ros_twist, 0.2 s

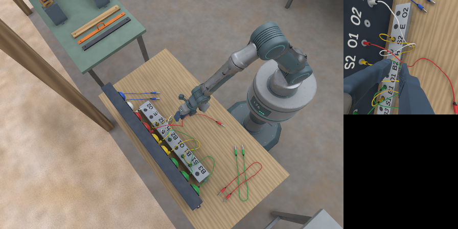R 611 -227 185, 42 -18 -89, -89 10 -44, 23. Base. Camera 836 157 1382, -15 -33 -93, -78 61 -9

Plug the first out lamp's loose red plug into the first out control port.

twist: {linear: {x: -0.052, y: 0.034, z: -0.016}, angular: {x: 0.38, y: 0.17, z: -0.59}}
gripper: {position: 0.023}
cmd_vel: {linear: {x: 0.000, y: 0.000}, angular: {z: 0.00}}
